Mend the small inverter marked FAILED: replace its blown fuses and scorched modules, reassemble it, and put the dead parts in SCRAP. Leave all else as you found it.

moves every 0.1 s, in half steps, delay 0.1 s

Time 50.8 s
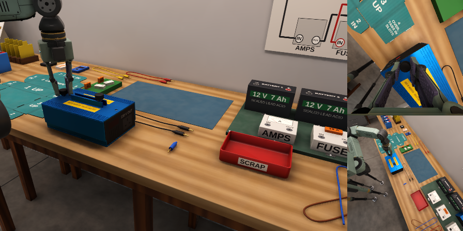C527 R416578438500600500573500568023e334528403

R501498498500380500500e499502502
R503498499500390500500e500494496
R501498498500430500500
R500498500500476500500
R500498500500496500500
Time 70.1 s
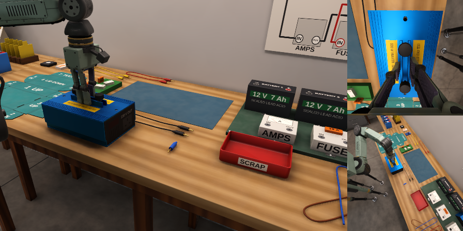C527 R439578427500600500456500410022e349530422

R500478500
R500454500
R500442500e506472490
R500438500e507470488
R502436501
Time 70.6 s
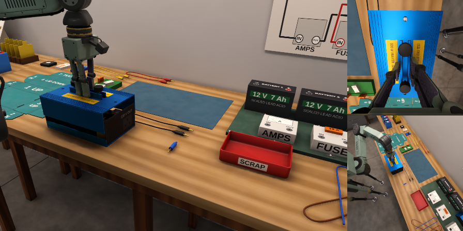C527 R439569427500600500456500410021e351525420

R510440504
R547460519
R586482539e586496559
R606496549e604506568
R611502549
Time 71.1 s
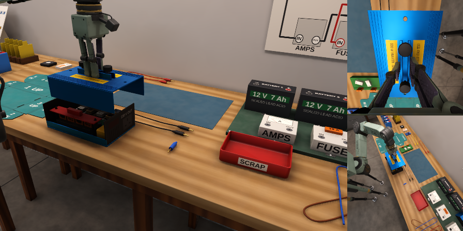C527 R452558433499600499456499410021e368521429

R611500549e607502544
R611500549e610522546
R611502549e612520536
R613502548501500498500
R613500548
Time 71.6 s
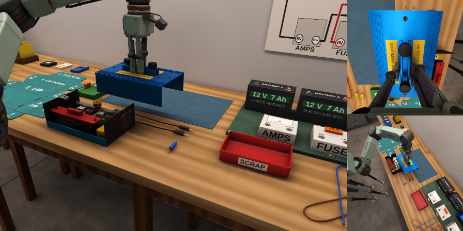C527 R479559445499600499456499410021e393523438

R611504549
R608514550
R601532546
R568562530
R534588516
